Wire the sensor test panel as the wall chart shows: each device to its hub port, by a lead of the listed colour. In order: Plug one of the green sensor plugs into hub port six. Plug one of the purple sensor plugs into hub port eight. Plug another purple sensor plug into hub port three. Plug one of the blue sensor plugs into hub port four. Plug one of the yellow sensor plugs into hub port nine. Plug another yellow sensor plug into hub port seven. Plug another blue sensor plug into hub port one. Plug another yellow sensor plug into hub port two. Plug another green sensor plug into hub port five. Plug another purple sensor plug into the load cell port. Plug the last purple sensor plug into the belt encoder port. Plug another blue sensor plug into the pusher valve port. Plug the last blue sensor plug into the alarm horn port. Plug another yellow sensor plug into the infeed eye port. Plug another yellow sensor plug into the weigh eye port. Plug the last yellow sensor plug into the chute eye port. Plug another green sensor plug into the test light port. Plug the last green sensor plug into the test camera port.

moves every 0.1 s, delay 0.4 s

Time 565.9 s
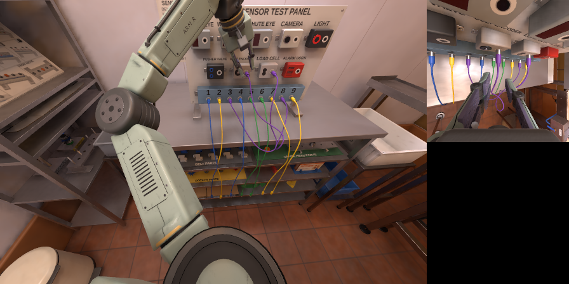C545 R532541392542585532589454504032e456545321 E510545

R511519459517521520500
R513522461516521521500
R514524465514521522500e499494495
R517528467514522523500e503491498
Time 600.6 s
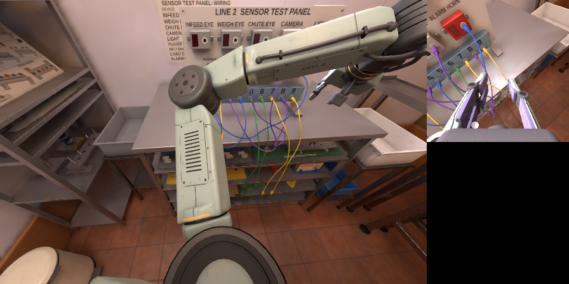C545 R590555357521574564575530441040e492538333 E510545

R506548485512521523500e518516509
R507551488512520523500
R507556491512520524500
R507558494512519525500
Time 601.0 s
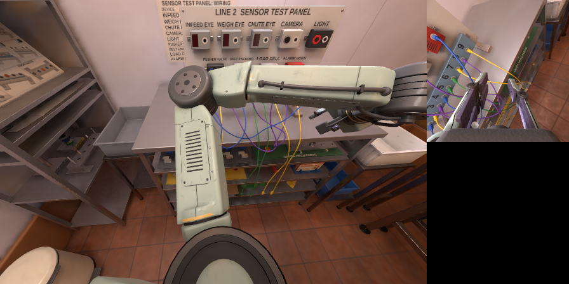C545 R590570348520569569545556431040e493538333 E510545

R508560497512518525500e533504502
R508561500512517525500e538506501
R508562502511515525500e542511501
R507563505510514524500e544519500
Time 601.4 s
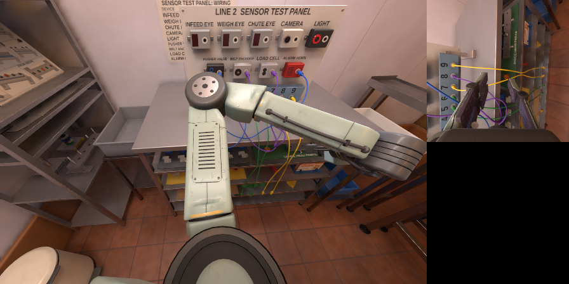C545 R593591343519563575502577436040e501542336 E510545

R507563507510512524500e544524500
R507564508509511524500e545529498
R507561508508510523500e542532496
R505564509508509523500e541537494
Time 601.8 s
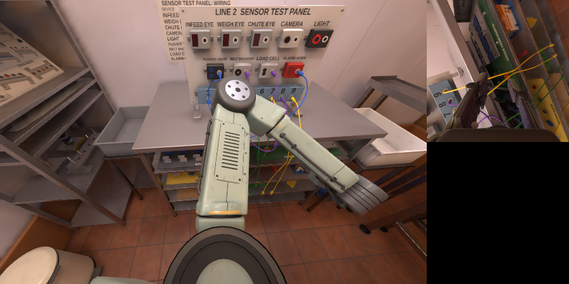C545 R596616342517555582459579454040e516545336 E510545

R503564510508508522500e538540492
R502563510507507521500e534544490
R500563508507505520500
R498563506506504519500
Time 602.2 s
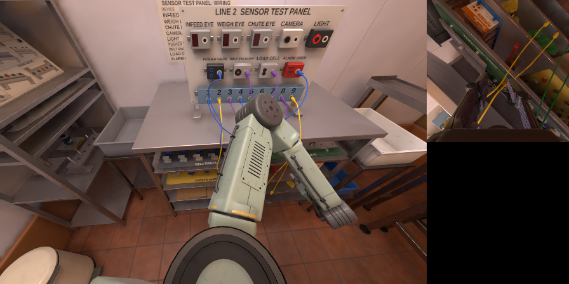C545 R599642345512549586428565474040e535557336 E510545

R495564503506503519500e505570492
R491563501505502518500e493576492
R485562496505500517500e497568484
R483561490505499515500e499564477
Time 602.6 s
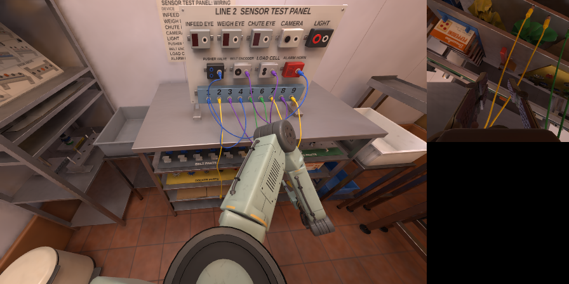C545 R600668349507541591410541488040e549574332 E510545

R480554485504498512500e498556476
R477548482503498510500e499546475
R481534484502498507500
R487521488501499504500
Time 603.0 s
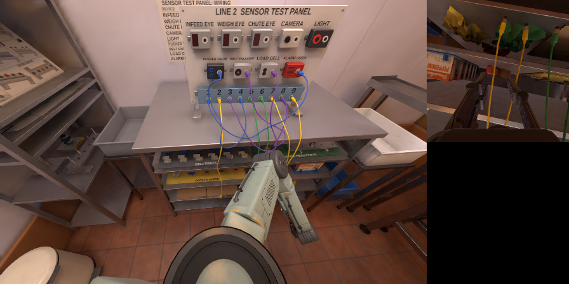C545 R597694350500534594401516494040e551603326 E510545

R492512493501499501500
R496506496
hold
R500500500
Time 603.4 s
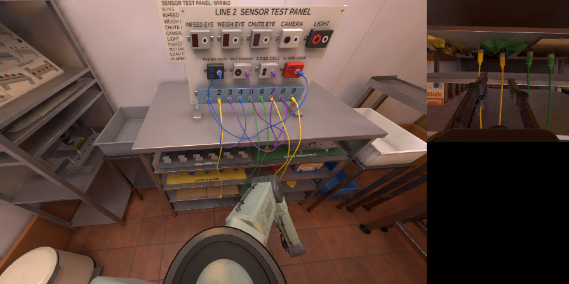C545 R589714343493528596400501492040e551623316 E510545

hold
hold
R499502505500500500488
R499505511499500499500e491504504
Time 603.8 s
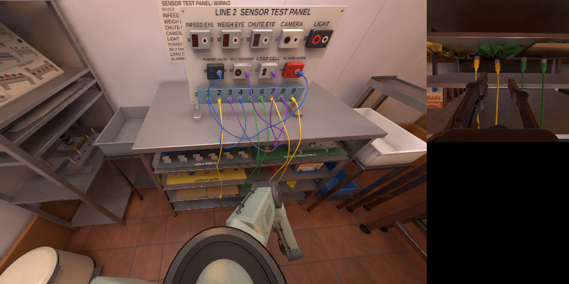C545 R587717341492527596400500491040e551626314 E510545

R498509520499500498500e482510506
R497511526499500497500e476513506
R497511527499500497500e476513504
R497509526e479511503
R498508523500501499500e484510501
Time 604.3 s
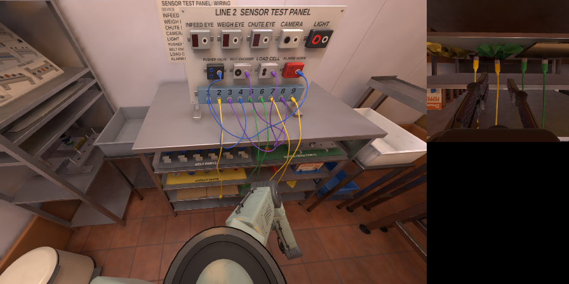C545 R586718344492528596400501491035e550626315 E510545

R498507521e485509500
R499505515e488508499
R499502509e491506499
R500501504e493505499
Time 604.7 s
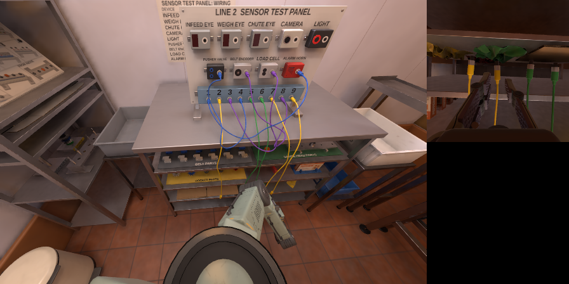C545 R585722354492529595401504490028e541631316 E510545

R500501502e494504499
Re495504499
hold
hold
